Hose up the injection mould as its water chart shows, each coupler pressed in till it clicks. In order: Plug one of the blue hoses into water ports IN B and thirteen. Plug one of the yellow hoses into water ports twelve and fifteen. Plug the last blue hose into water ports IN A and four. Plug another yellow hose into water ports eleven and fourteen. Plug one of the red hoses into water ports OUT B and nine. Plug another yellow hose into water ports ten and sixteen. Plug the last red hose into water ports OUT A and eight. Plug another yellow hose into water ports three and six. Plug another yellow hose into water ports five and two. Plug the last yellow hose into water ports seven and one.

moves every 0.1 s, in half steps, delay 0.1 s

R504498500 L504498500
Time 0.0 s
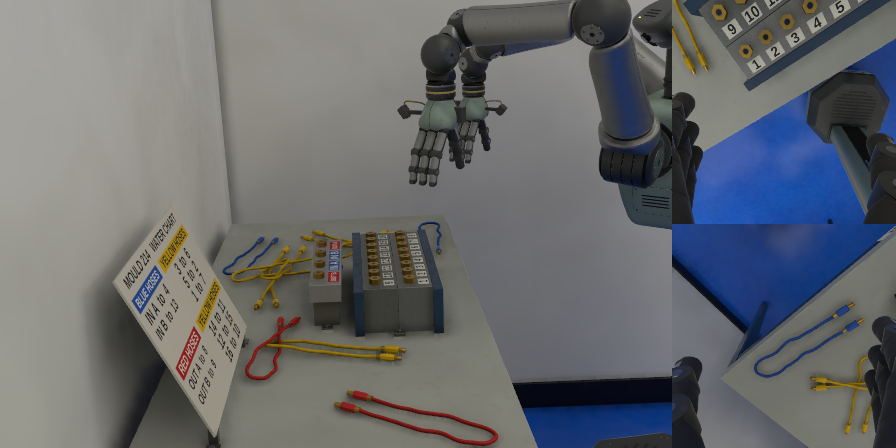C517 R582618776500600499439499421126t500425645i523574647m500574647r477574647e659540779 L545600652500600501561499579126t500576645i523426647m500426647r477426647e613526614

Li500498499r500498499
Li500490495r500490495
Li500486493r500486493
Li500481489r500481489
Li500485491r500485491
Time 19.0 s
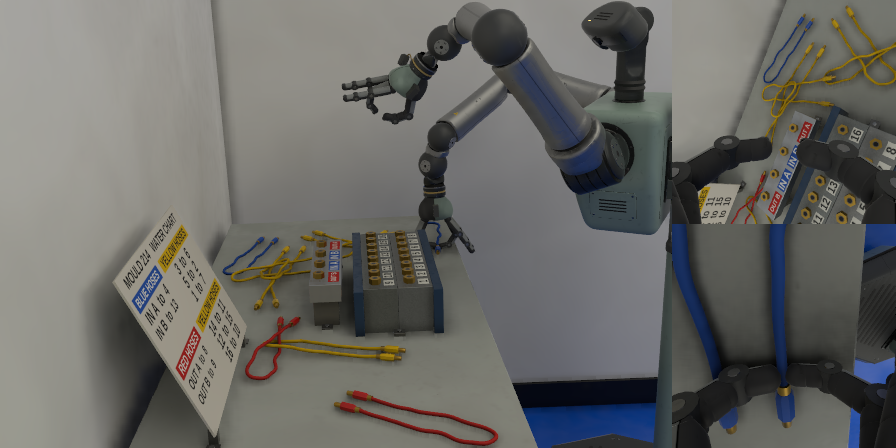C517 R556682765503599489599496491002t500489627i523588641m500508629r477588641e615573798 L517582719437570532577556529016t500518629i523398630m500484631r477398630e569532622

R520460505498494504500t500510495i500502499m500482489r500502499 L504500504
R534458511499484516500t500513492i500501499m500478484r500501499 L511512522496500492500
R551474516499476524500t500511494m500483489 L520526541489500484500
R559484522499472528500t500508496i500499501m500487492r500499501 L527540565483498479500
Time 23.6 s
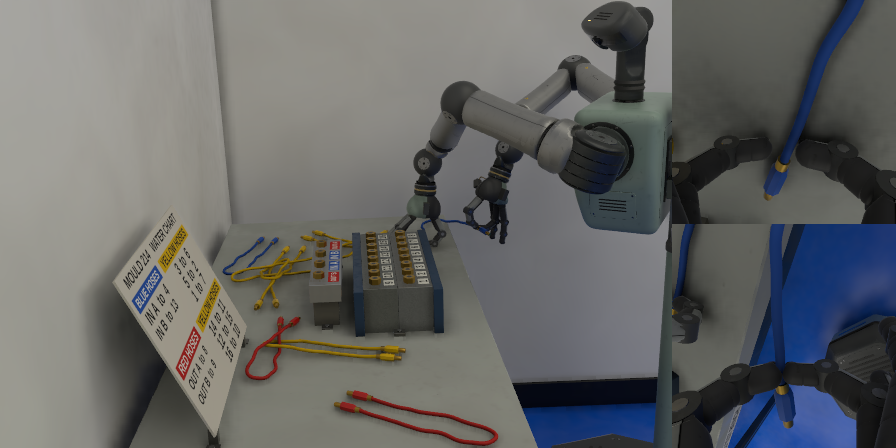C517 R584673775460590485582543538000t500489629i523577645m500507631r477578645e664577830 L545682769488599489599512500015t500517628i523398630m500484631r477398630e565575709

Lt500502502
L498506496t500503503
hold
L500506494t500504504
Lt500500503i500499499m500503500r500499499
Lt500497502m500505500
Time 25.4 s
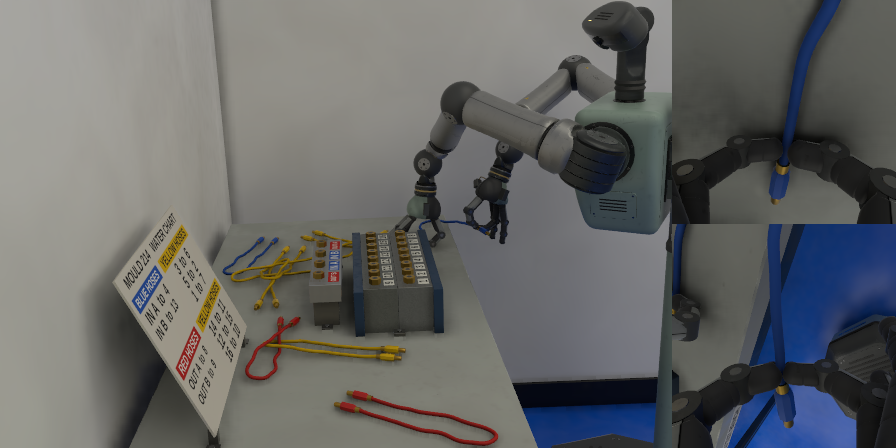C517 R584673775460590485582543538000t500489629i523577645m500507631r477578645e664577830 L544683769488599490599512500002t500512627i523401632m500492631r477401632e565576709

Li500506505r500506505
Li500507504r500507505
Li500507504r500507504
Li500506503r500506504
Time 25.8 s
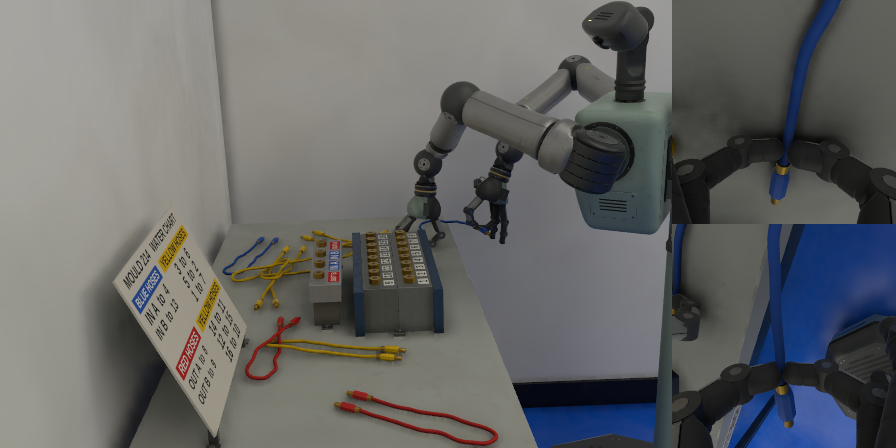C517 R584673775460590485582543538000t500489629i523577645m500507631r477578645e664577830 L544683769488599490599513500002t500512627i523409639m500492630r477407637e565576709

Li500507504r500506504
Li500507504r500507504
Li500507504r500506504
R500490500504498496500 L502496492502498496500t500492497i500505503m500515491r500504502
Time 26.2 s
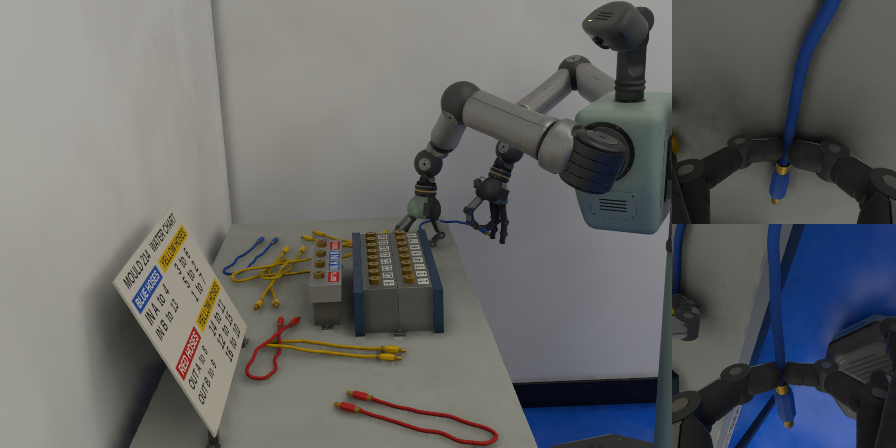C517 R584673775460590485582543538000t500489629i523577645m500507631r477578645e664577830 L544683769487599490599513500002t500512627i523413641m500492631r477409638e565575709

R498472504508494490500 L502470490506492496500t500487493i500504502m500523483
R494450506513492481500 L499438486510484494500t500484489i500504502m500527477r500504503
R492430510519490473500 L497410482514478493500t500484489i500504502r500506503
R492420512523488469500t500511493m500484489 L497394480516476491500t500483488i500504502m500526478r500504502
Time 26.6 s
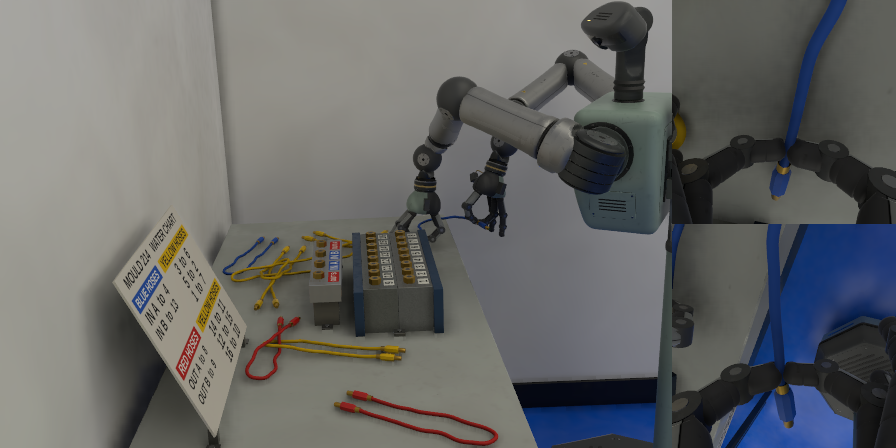C517 R583668776467594488583535543000t500489629i523577645m500507631r477577645e660571827 L544677768489599493599511506000t500511628i523417643m500494630r477412640e562571704

R493418514523486467500t500513492m500481487e440418438 L497390480516474491500r500501501
R493416516523484469500t500514490m500479484 L497390482516472493500t500484490i500503501m500524481r500503501
R491412520519482477500t500516489m500476482 L499392480514468495500r500502501
R489412522516480487500t500517487m500474479 L503398478512464498500t500486491i500502501m500522484r500501500
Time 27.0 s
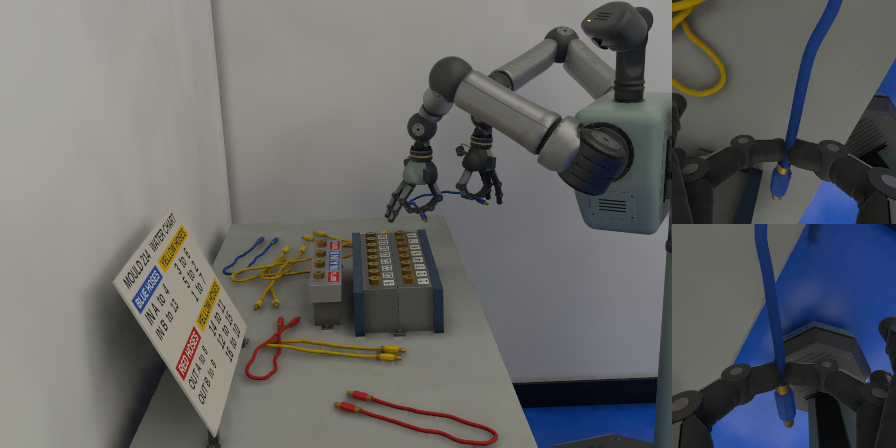C517 R582650780489599502583508556000t500490629i523577645m500507630r477577645e649554815 L543654764494600504596504527000t500511628i523421645m500494630r477416643e557558689

R489412526512478498500t500517488 L505402478510462502500t500487492m500520486r500502501
R487414529510476504500t500514491i500498501m500479485r500498501e523458477 L505404476510458506500t500489493m500518488r500503501
R487416529510476510500t500510494i500496501m500484490r500496501e531460479 L507408474510458508500e518450457
R485426527515476517500t500509495i500498501m500486492r500498501e541464482 L509422474517458513500t500487492m500521485r500502501e520450455
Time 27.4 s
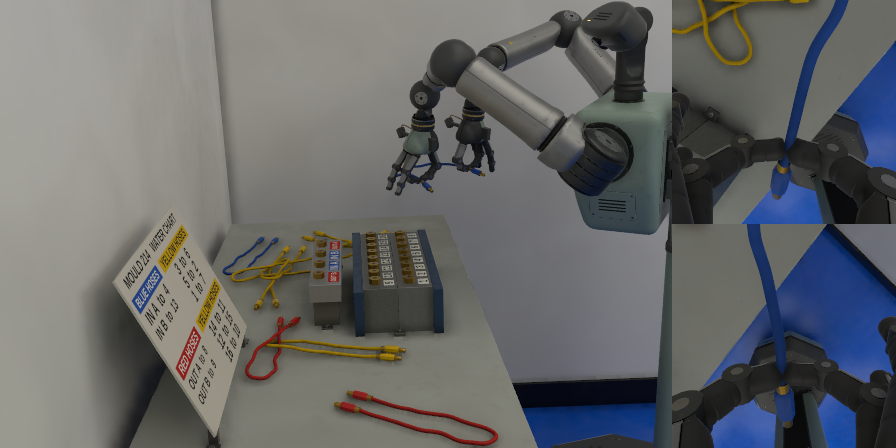C517 R579631786491599510573499569000t500490629i523577645m500506630r477577645e652544808 L544632760491599511584502553000t500511629i523423646m500494631r477420644e557548677

R485444525523476529500i500501500m500486491r500501500e552478496 L513442475523458527500t500485490m500523482r500502501
R485462521528476539500i500502499r500502499e554494510 L515462477529462535500t500484489i500499499m500525480
R483468521532478543500t500511492i500502499m500483488r500502499 L511468482536466541500t500482487m500527477r500501500
R477460523532484543500t500513491m500480486 L500460488538472541500t500484489m500525480r500501500e535458473
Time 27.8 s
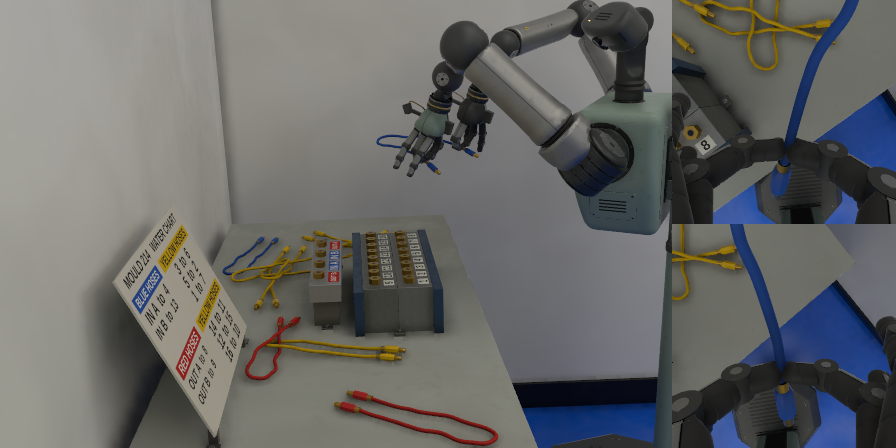C517 R575619792469593521559501581000t500489630i523576646m500507631r477576646e663539808 L546619755469593521564504577000t500511629i523423646m500494631r477422645e561539667

R467444523530490541500t500515489m500478483 L482444495534482539500t500485490i500501500m500523482e543456478
R459428524526496539500t500516488m500476481 L464428503527492535500t500488492i500502501m500519486r500502501e533468481
R455420522523498537500t500518486m500474478 L452422508523496533500t500491495m500514491e521480481
R453416522521498535500t500519486m500473478 L446418510521498533500r500501500e515484483
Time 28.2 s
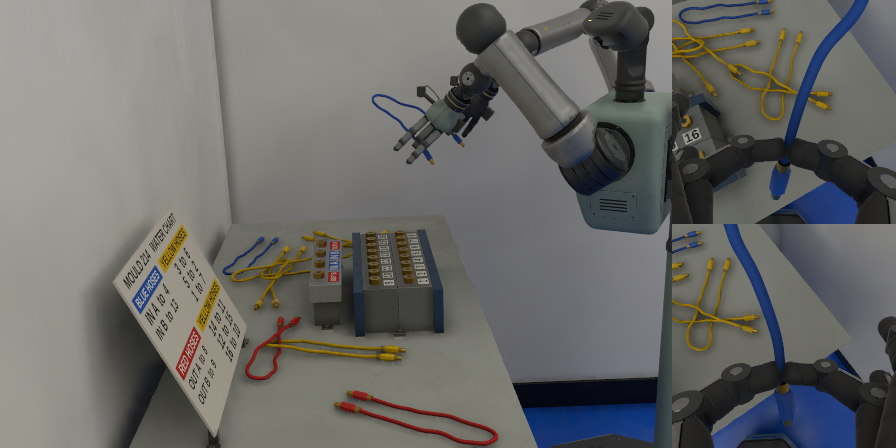C517 R568607798441573535551500586000t500490630i523577645m500506631r477577645e670538809 L542607755441572535552501586000t500511629i523424645m500494631r477423646e568531661

R455416522521500533500e498504504 L446418512521500533500t500489493i500499500m500517488r500499499e511488486
R455416524521500533500e492504504 L449416514521500533500i500499500
R453416524521500533500e494502500 L448416512521500535500e498500490
R455418524519500533500m500473478e492500498 L448418512521500533500t500487492m500520486e490506492
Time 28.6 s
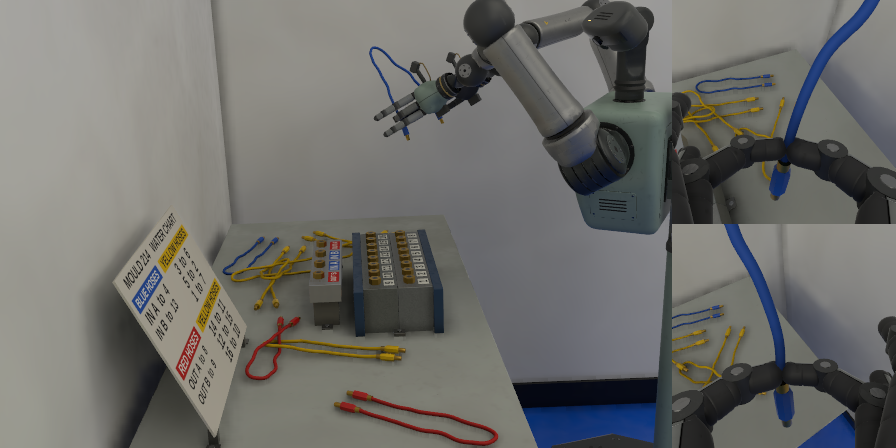C517 R557589803425550544551500586000t500490630i523577645m500506630r477577645e671538809 L530589758425550544551500586000t500511629i523423646m500494631r477424645e571527657

R461428520517500531500 L452428510519500529500t500486491m500522483r500499500
R467438515515500527500 L460438508515500525500t500484489i500499499m500524480
R476454511513500520500 L472454505511500520500t500483488m500527478
R486468507508500512500 L484470503508500512500t500482487m500528477
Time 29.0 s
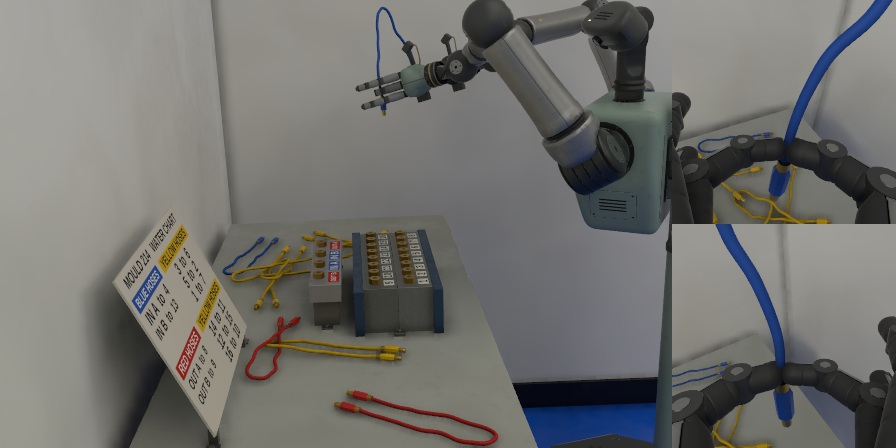C517 R547573808417526549551500586000t500490630i523577645m500506630r477577645e670538809 L519573760417526549551501586000t500511629i523423646m500494631r477422645e570528656

R494484502504500506500 L494486500t500483488m500526478
Rt500518486m500474479 L500496498502500502500t500486491i500502501m500522484r500502501
R502498498500500502500t500515490i500498501m500479485r500498501 Lt500490493i500504502m500517488r500504502
Rt500511492i500496502m500484489r500496502 Lt500491494i500503501m500515490r500503501
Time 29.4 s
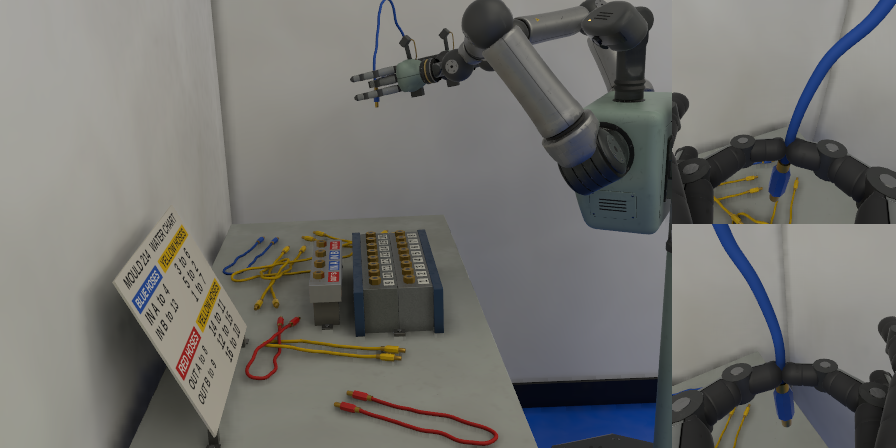C517 R545568810416519550551500586000t500490630i523577645m500506630r477577645e669538809 L516569761416520550551500586000t500511629i523423645m500494631r477423645e570528655

Rt500510493i500498501m500486491r500498501 Li500500501r500501500
Li500498499r500498499
Ri500502499r500502499
R502498494 Li500499499
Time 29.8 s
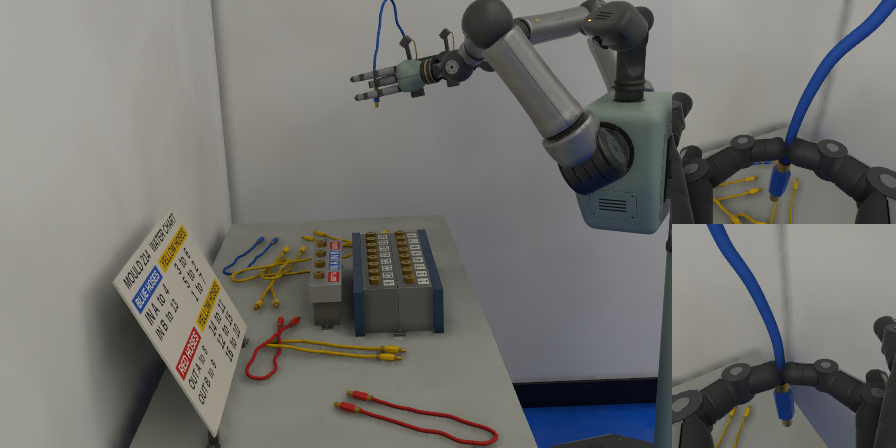C517 R545568810416519550551500586000t500489630i523575647m500506631r477575647e669539809 L516569761416520550551500586000t500511629i523424646m500494631r477425646e570528655

Ri500502499r500502499
Lr500499500
hold
hold
B499500504
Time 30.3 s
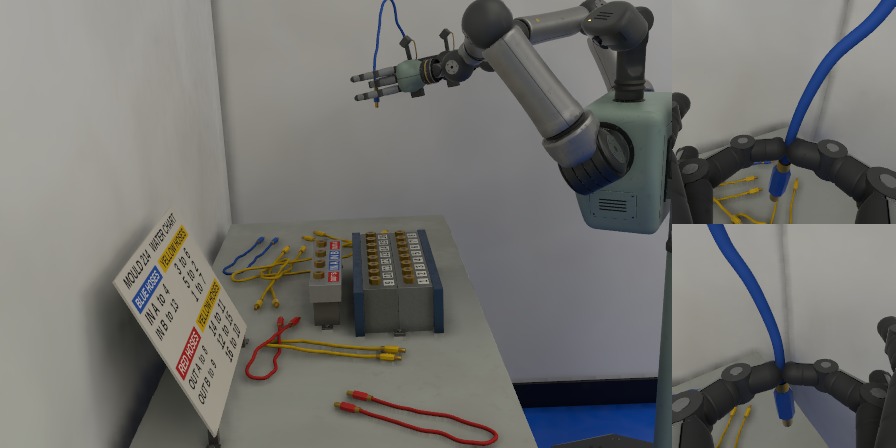C517 R545569809416519550551500586000t500489630i523577646m500506631r477577646e669538809 L516569761416520550551500586000t500511629i523423645m500494631r477423645e570528655

B497499518
B494497535
B492496548
B492497550
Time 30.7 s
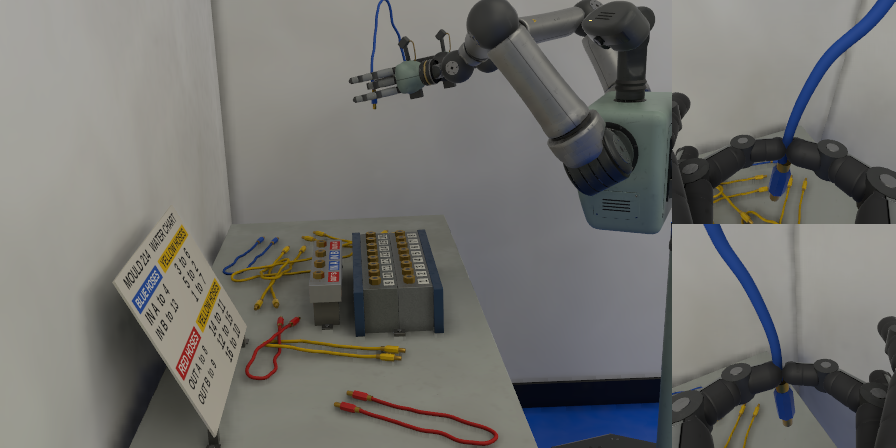C517 R540569803413519545546500589000t500489630i523577645m500506631r477577645e664538809 L514569753413520546547500589000t500511629i523423645m500494631r477423646e573528650

B493498542
B496498525
hold
B500500502
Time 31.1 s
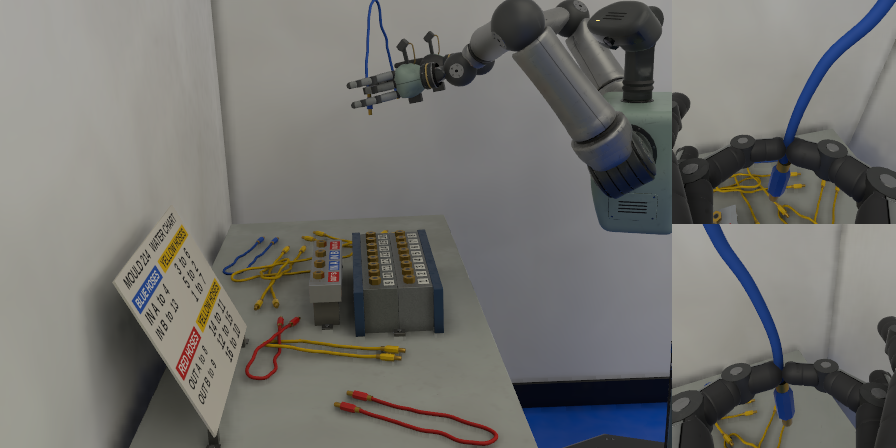C517 R530568785408519535535500594000t500489630i523577645m500506631r477577645e652538807 L511568733408519535536500593000t500511629i523423645m500494631r477423646e581528639

B500500502
R504498496 B499500504
B499500505
B499500506
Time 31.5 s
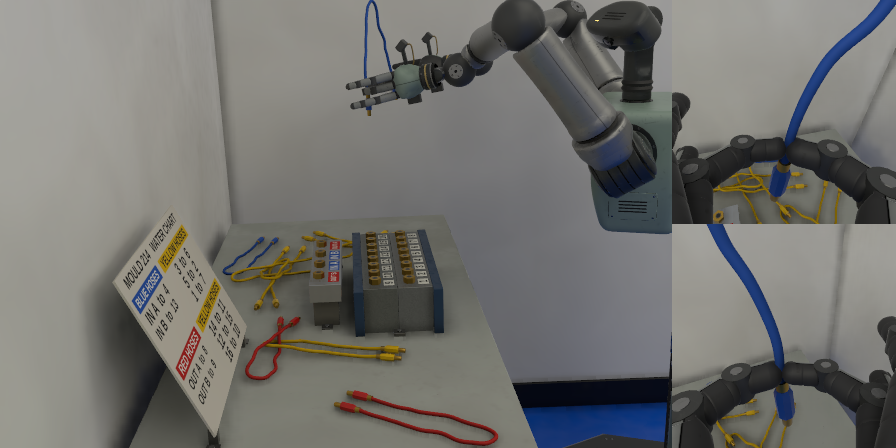C517 R529569785408519534535500594000t500489630i523577645m500506631r477577645e652538807 L510569733408520534535500594000t500511629i523423645m500494631r477423646e582528638

B499499508
B498499509
B498499510
B498499511
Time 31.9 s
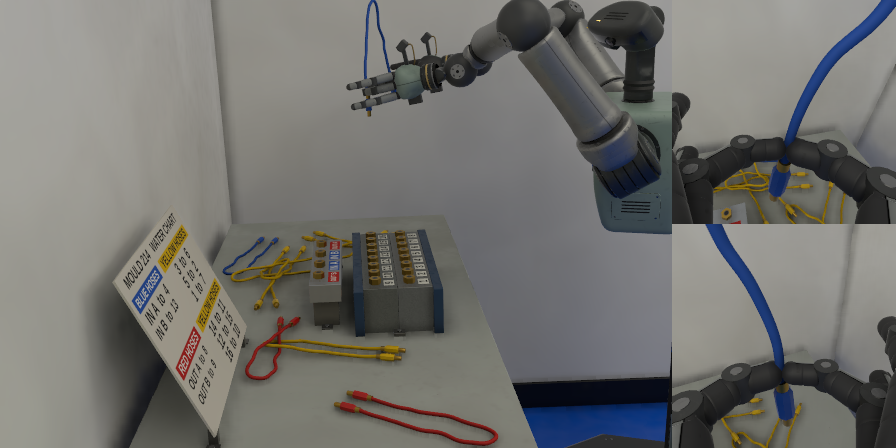C517 R528569782407519532532500595000t500489630i523577645m500506631r477577645e650538807 L510569729407520532533500595000t500511629i523423645m500494631r477423646e583528636

B498499512
B498499513
B497499515
B497499515
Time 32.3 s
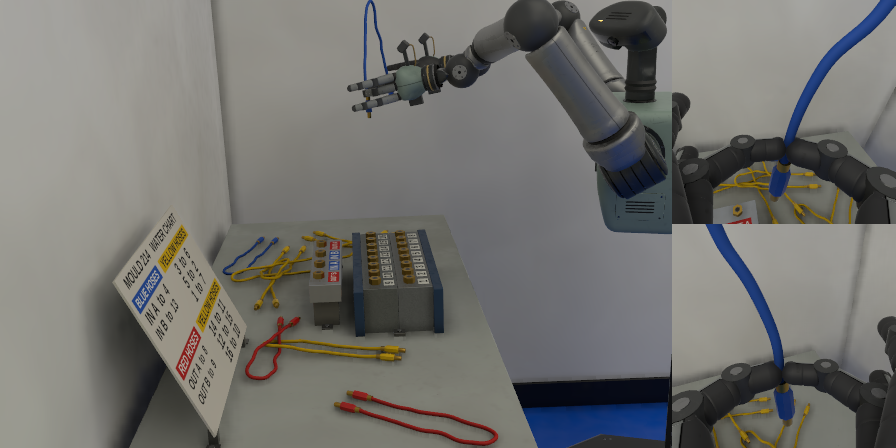C517 R526569777406519528529500596000t500489630i523577645m500506631r477577645e646538806 L509569723406520529529500596000t500511629i523423645m500494631r477423646e586528633

B497499516
B498499516
B497499517
B497499517
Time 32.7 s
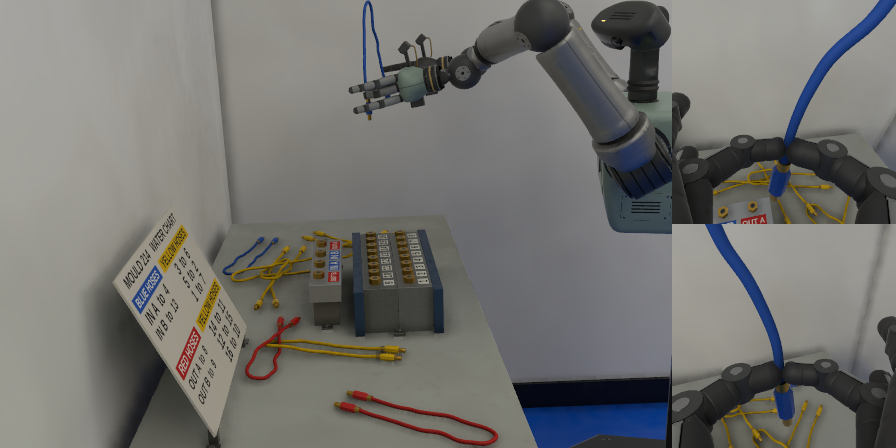C517 R523569770405519524524500597000t500489630i523577645m500506631r477577645e642538805 L509569715405520524525500597000t500511629i523423645m500494631r477423646e590528629

B497499518
B497499518
B497499518
B497499517
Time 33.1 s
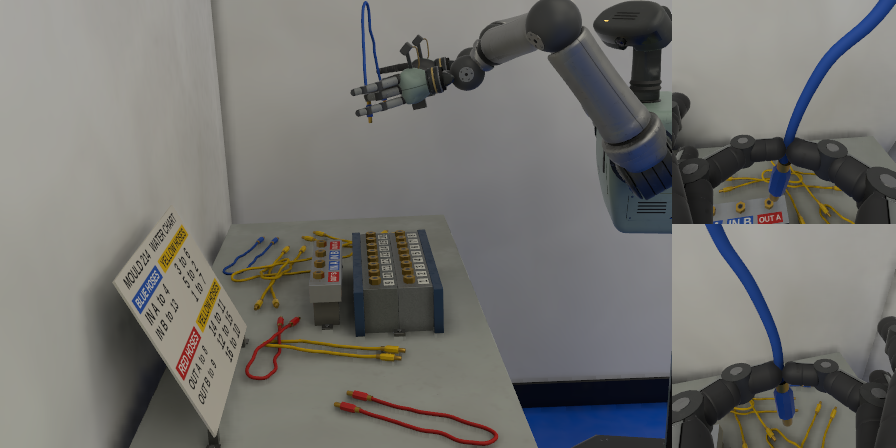C517 R520569762404519519519500598000t500489630i523577645m500506631r477577645e637538803 L509569707404520519519500598000t500511629i523423645m500494631r477423646e595528625

B497499518
B497499518
B497499517
B497499516
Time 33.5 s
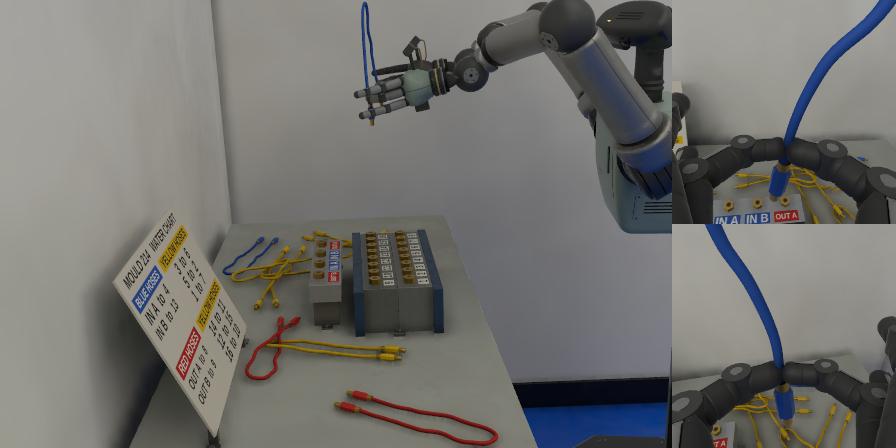C517 R518569753403519514514500599000t500489630i523577645m500506631r477577645e632538801 L510569698403520514514500599000t500511629i523423645m500494631r477423646e600528621

B497499516
B498499516
B498499515
B498499514
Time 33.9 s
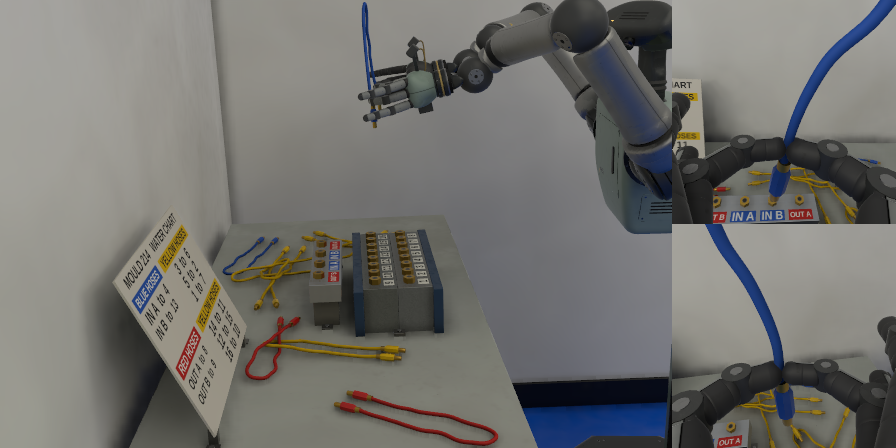C517 R516569746402519509509500600000t500489630i523577645m500506631r477577645e628538799 L511569690402520509509500600000t500511629i523423645m500494631r477423646e604528617

B498499513
B498499512
B498499511
B498499510
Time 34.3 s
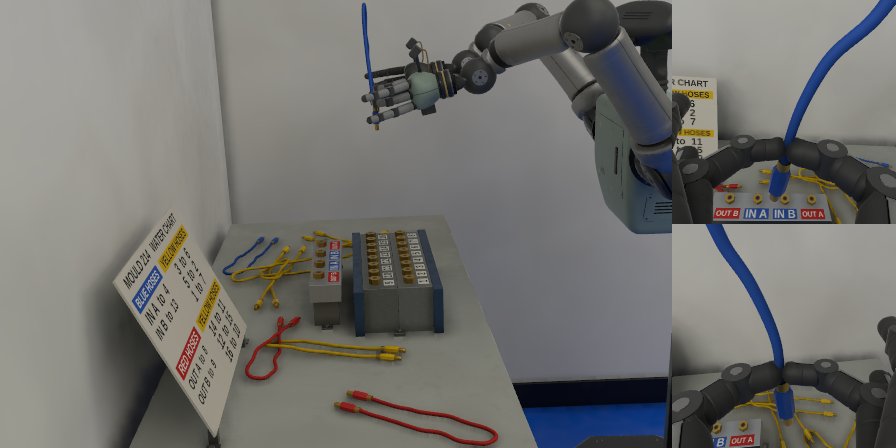C517 R515569740402519505505500600000t500489630i523577645m500506631r477577645e624538798 L512569684402520505505500600000t500511629i523423645m500494632r477423646e608528615

B498499509
B498500508
B499500506
B499500505
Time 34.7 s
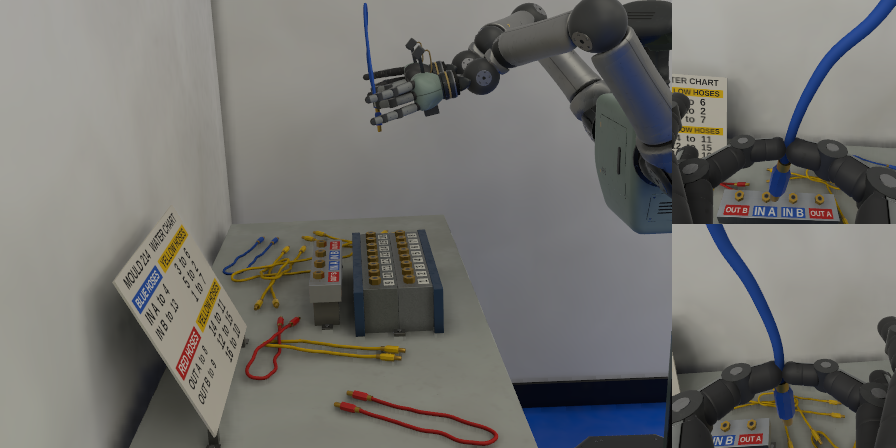C517 R514569736402519502502500600000t500489630i523577645m500506631r477577645e622538796 L513569680402520502502500600000t500511629i523423645m500494632r477423646e611528613

B500499504
hold
hold
hold
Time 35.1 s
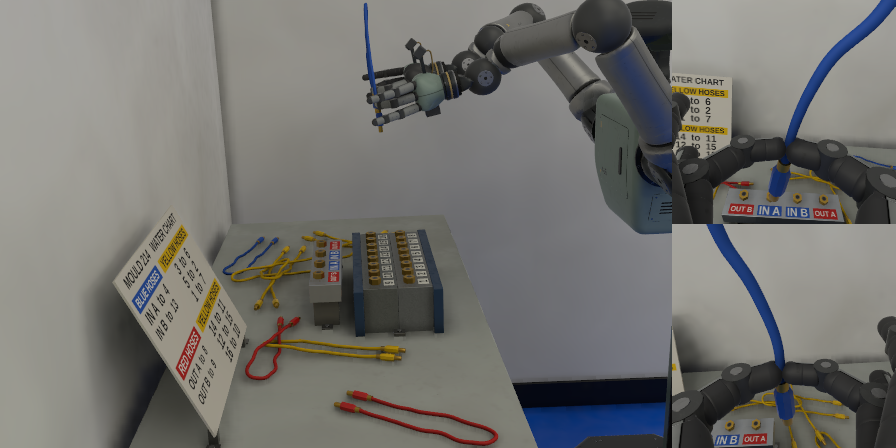C517 R514569734402519501501500600000t500489630i523577645m500506631r477577645e621538796 L513569678402520501501500600000t500511629i523423645m500494632r477423646e612528613

hold
hold
R506520502 L490520504500502500500
R508548506500498500500 L476546513500504500500
R506574510 L461572522500506498500
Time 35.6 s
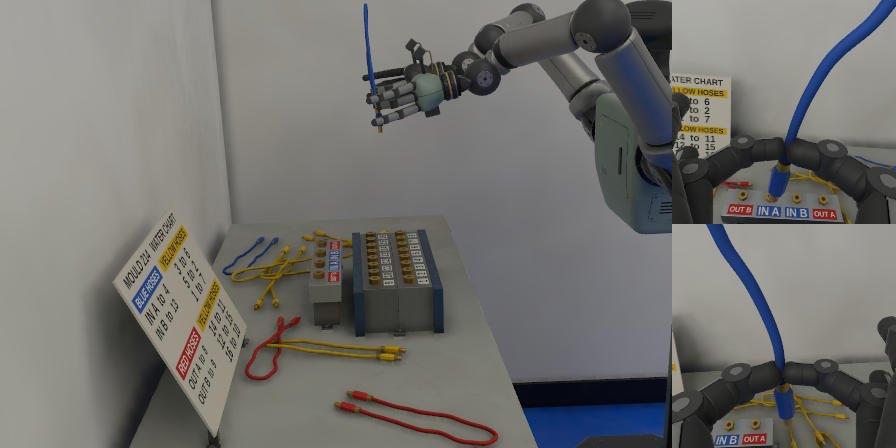C517 R514570734402519501501500600000t500489630i523577645m500506631r477577645e621539796 L512570678402519502502500600000t500511629i523423645m500494632r477423646e611529613

R508586512500498498500 L453584526500508498500
R512594512500496498500e483536523 L451592526500510500500
R514596511e477556533 L451596526502512500500t500489493i500499500m500518487e447550516
R516598511500496500500e474574541 L451598526502512500500t500487492m500520485
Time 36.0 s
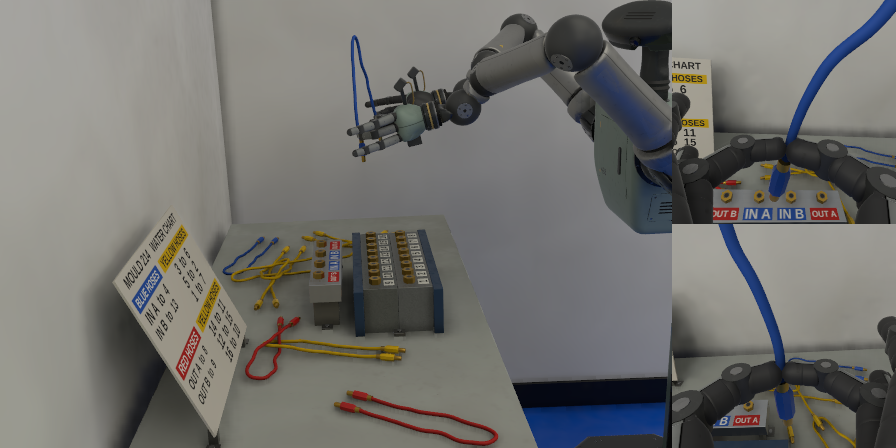C517 R515589737402520499499500600000t500489630i523577645m500506631r477577645e617546801 L502588684402521507507500600000t500511629i523423645m500494632r477423646e600538616

R512598512t500511493i500501500m500484490r500501500e478588547 L451596528500510500500t500486490m500523482e444568512
R508598512500496500500e486596551 L449598528500510500500t500484489m500525480e440582504
R504594510500496498500t500513491m500481487e494598548 L449592524500510500500t500483487m500527477e444588498
R496580506t500515490m500479485e495574532 L455578518t500482487m500528476e456578500
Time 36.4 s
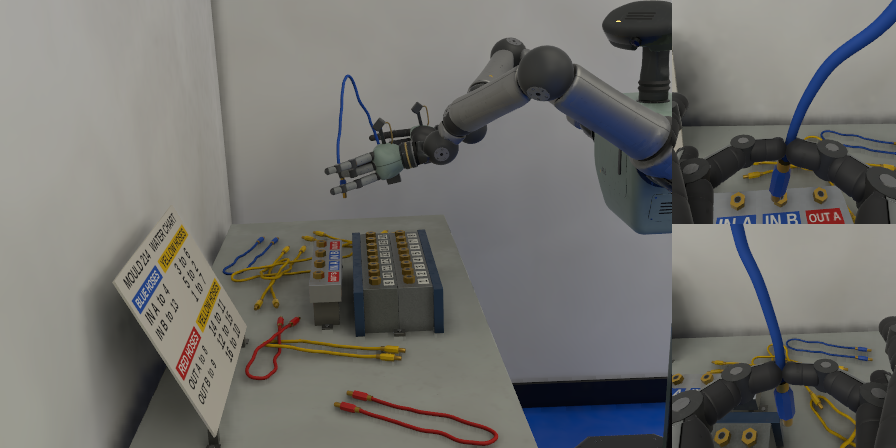C517 R517611739402520497497500600000t500489630i523578645m500506631r477578645e612564810 L490610690403521514515500599000t500511629i523422645m500494631r477423646e588552619

R488568502t500516488m500477482 L459568514502506502500e464574503
R476558499t500518487m500475480 L458560510e470568507
R466556497t500519485m500473477 L458556506e474568507
R466544495 L464546505e481552515
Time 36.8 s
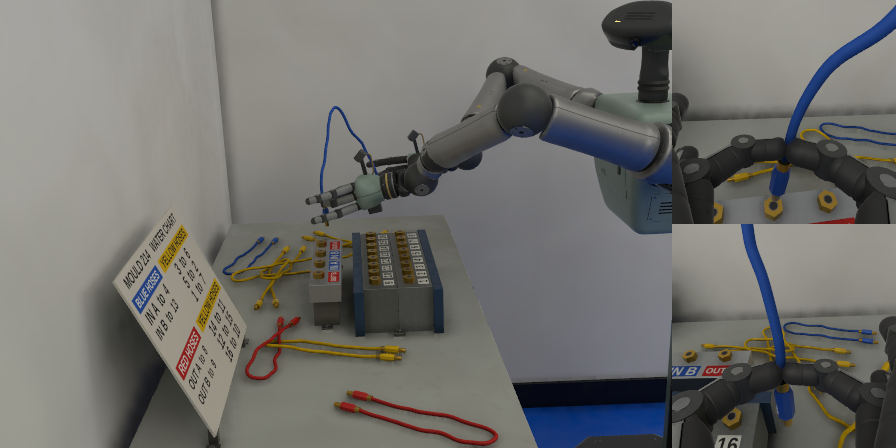C517 R514627741402521496496500600000t500490630i523578645m500506631r477578645e610575813 L480626694404521518518500598000t500511629i523422645m500494631r477423646e580567620

R472534497 L472536505e487538521
R488516496t500517487m500474480 L488516502t500483488i500501500m500526478
R500504498t500514490i500498500m500479485r500498500 Lt500486491i500503501m500522484r500502501
Rt500511492i500497501m500484489r500497501 Lt500490494i500504502m500517489r500503501
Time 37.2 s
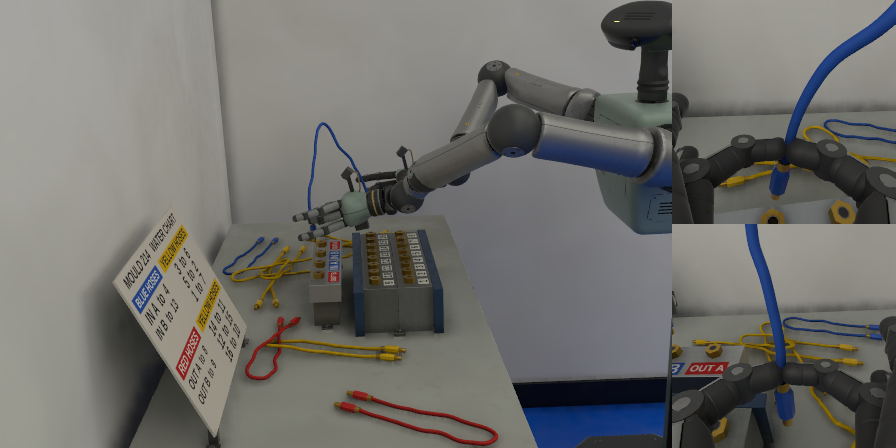C517 R508635740402521496496500600000t500490630i523578645m500506631r477578645e604576809 L474634695404521518519500598000t500510629i523422645m500494631r477423646e577575622

Rt500510493m500485491 Lt500491494i500502501m500515490r500502500
Ri500499500 Li500499500r500500499
Ri500501499r500501499 Li500498499r500498499
Ri500502499
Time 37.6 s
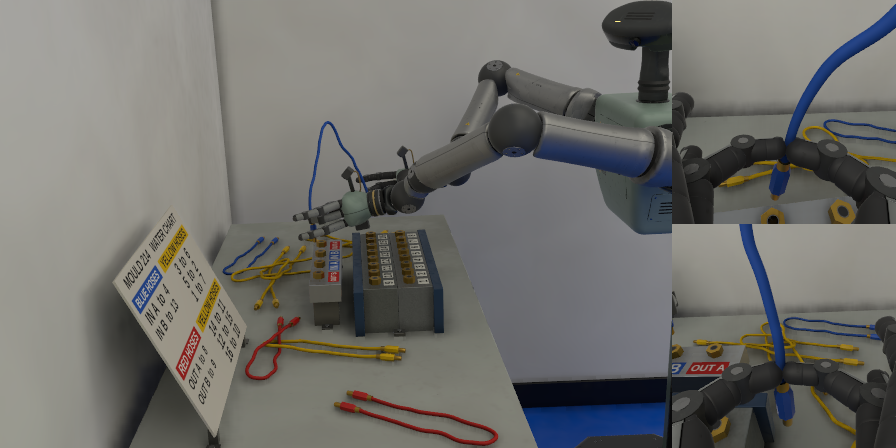C517 R508635740402521496495500600000t500490630i523575646m500507631r477575646e604576809 L474634695404520518519500598000t500511629i523425646m500494632r477425646e577575622

Rr500502499
L506498498r500499500
L514506495
L522512493i500499500
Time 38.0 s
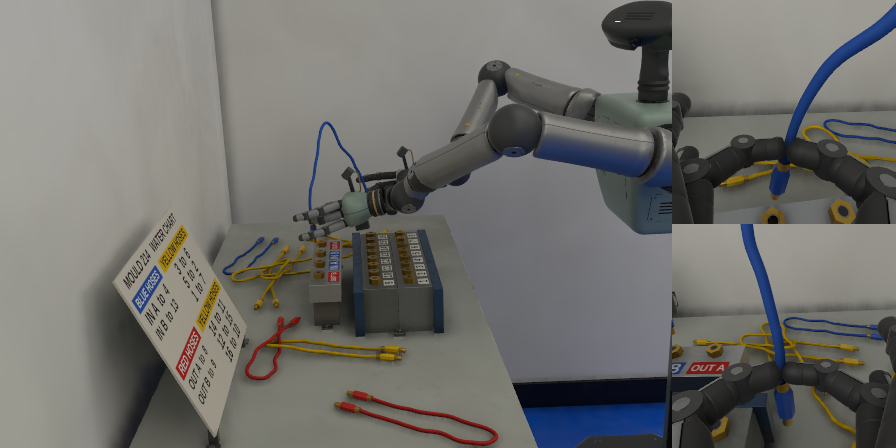C517 R508635740402521495495500600000t500490630i523577645m500507631r477577645e604576809 L474634695404520518519500598000t500511629i523423646m500494632r477423645e577575622

L520514491
L512512494
L504512498e496516498
L498512500e494522500
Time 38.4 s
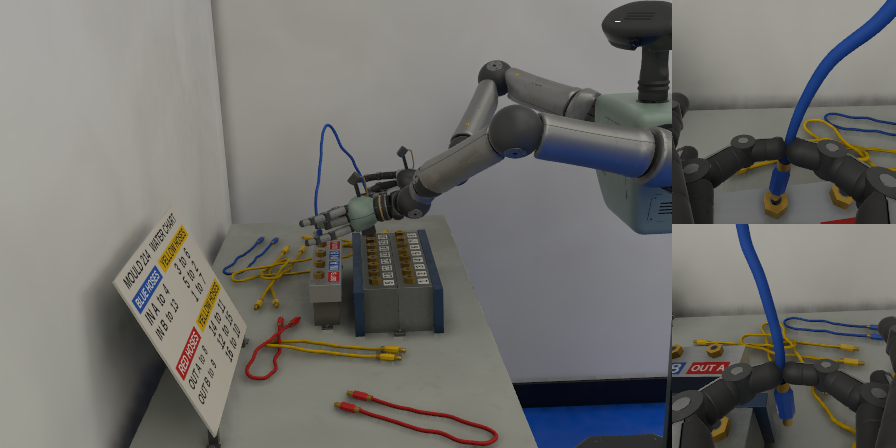C517 R508635740402521495495500600000t500490630i523577645m500507631r477577645e604576809 L477637694404520518519500598000t500511629i523422645m500494632r477422645e577576621

L496512500e494524500
R502498498 L496510500e494524500
L496510498
L498510498t500490494m500516489
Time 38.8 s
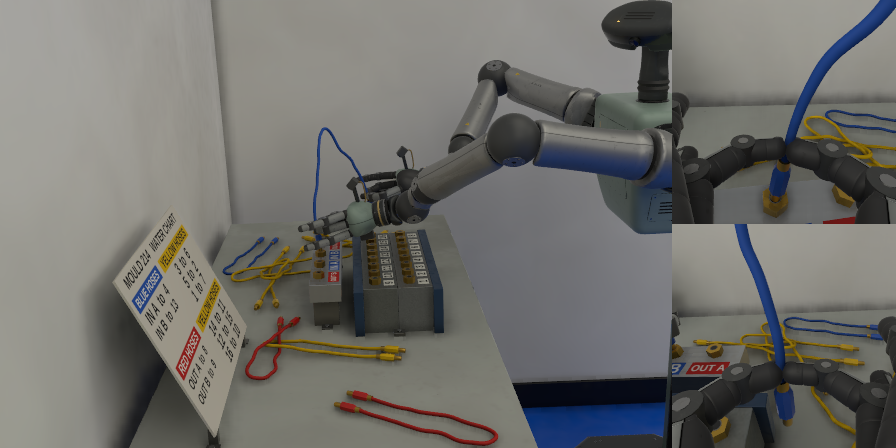C517 R508635740402521495495500600000t500490630i523577645m500507631r477577645e604575809 L476640694404520518519500598000t500511629i523422646m500494632r477422645e576580620

Lt500488492m500519486
Lt500486491m500521484
Lt500485489m500524481
Lt500483488m500526478
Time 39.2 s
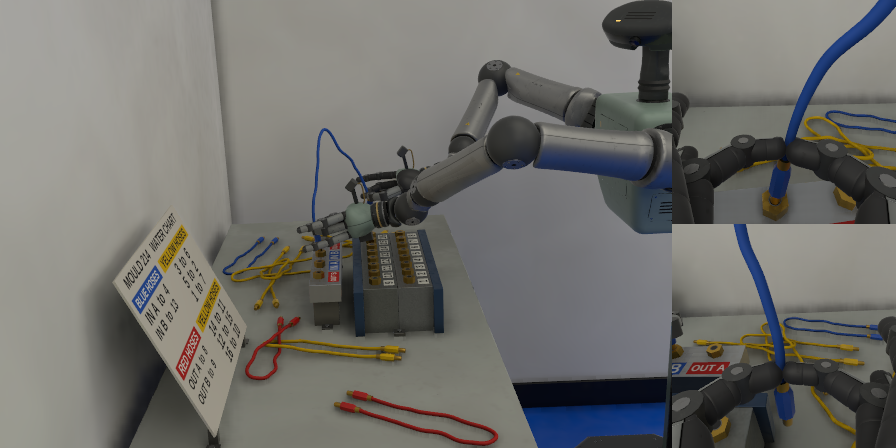C517 R508635740402521496495500600000t500490630i523577645m500507631r477577645e604575809 L476641695404520518519499598000t500511629i523422646m500494632r477422645e576581621

Lt500482486m500528475
Lt500480485
hold
L506508494
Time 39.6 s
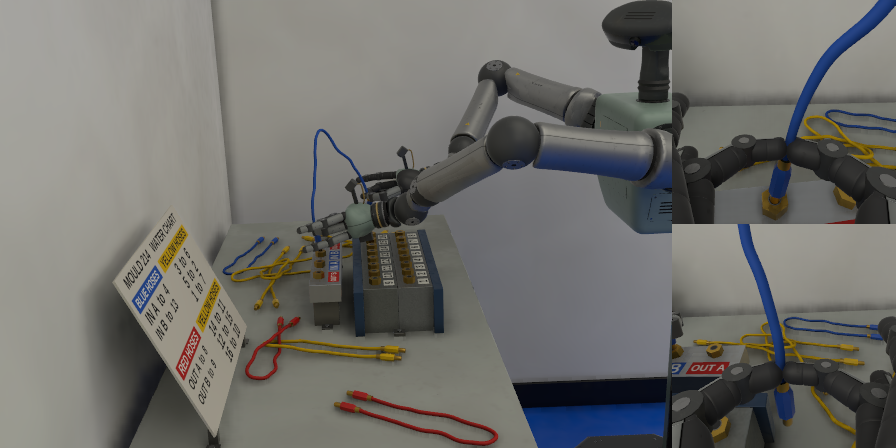C517 R508635740402521495495500600000t500490630i523577645m500507631r477577645e604575809 L476641695404520518519499598000t500511630i523422646m500495631r477422645e576581621

L510512488
hold
L506510494
hold
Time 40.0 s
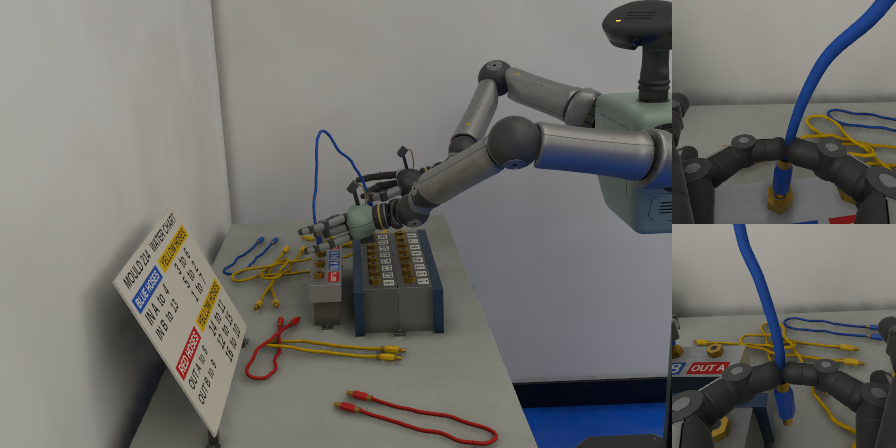C517 R508635740402521495495500600000t500490630i523577645m500507631r477577645e604575809 L477642693404520518519500598000t500511630i523422646m500495631r477422645e576581620

hold
Lt500481486
hold
L504510496
L506516496
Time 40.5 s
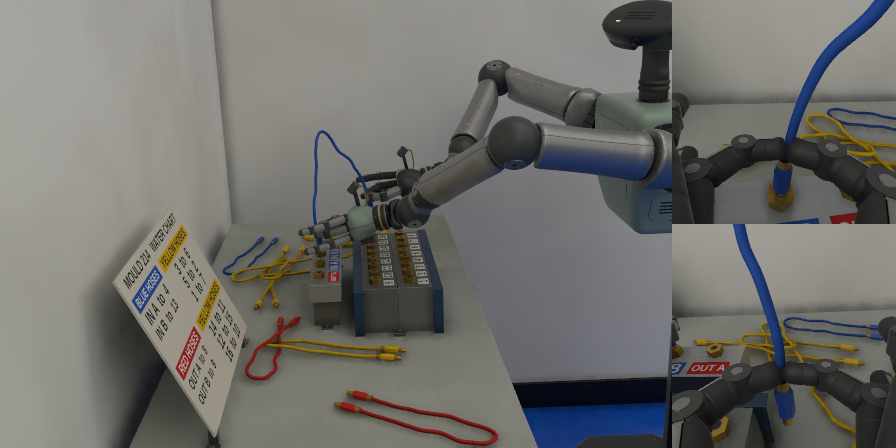C517 R508635740402521495495500600000t500490630i523577645m500507631r477577645e604575809 L477642693404520518519500598000t500511630i523422646m500495631r477422645e576581620

L508524498
L506530498
L504538496
L504544496
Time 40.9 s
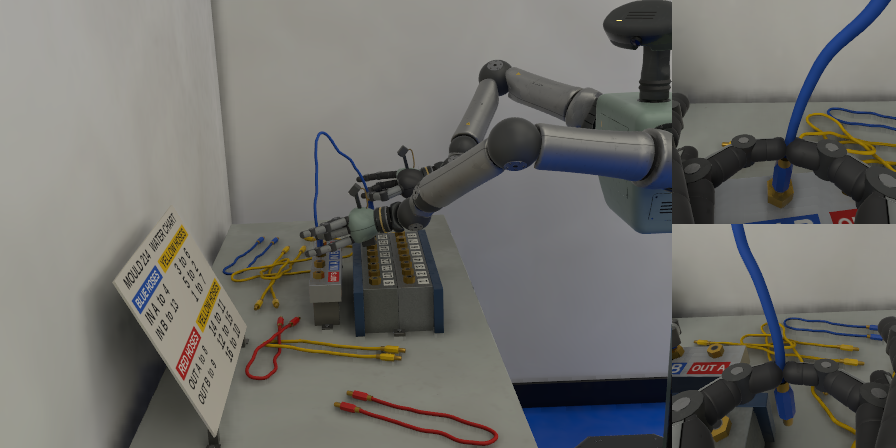C517 R508635740402521495495500600000t500490630i523577645m500507631r477577645e604575809 L477643693404519518518499598000t500511630i523422646m500495631r477422645e576581620

L504538496
L504540498m500528476
hold
hold
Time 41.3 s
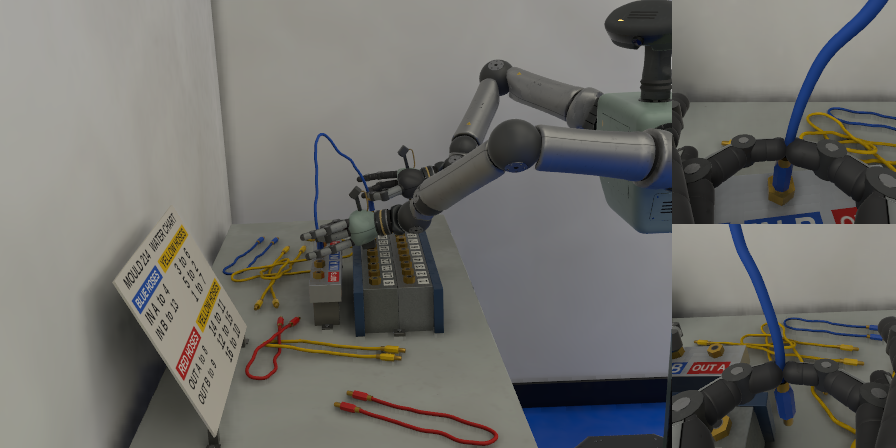C517 R508635740402521495495500600000t500490630i523577645m500507631r477577645e604576808 L477644693403518518518498598000t500511629i523422646m500494631r477422645e575583621

L504518498i500500499m500528477
L504502498t500487491i500493496m500520484r500493497
L504500498t500497496i500483490m500505494r500485491
L508502496t500505499i500477486m500493499r500477485
